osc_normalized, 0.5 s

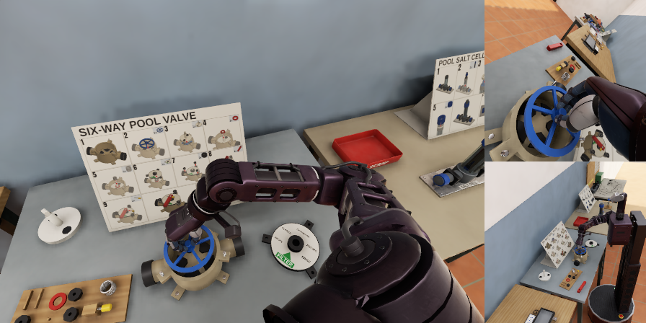R 355 -84 943, 0 -1 -100, 33 94 -1, 8, tips 12 29 104, 20 48 105, 5 50 105, -9 35 47, -18 35 43. Base. Camera 113 -50 1455, 53 -40 -75, -61 -79 0

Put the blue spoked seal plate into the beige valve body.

[-0.002, 0.005, -0.054, 0.000, 0.000, 0.000, 1.00, 0.000, 0.000, 0.000, 0.000, 0.000, 0.000, 0.000, 0.000, 0.000, 0.000, 0.000, 0.000, 0.000, 0.000, 0.000, 0.000, 0.000, 0.000]
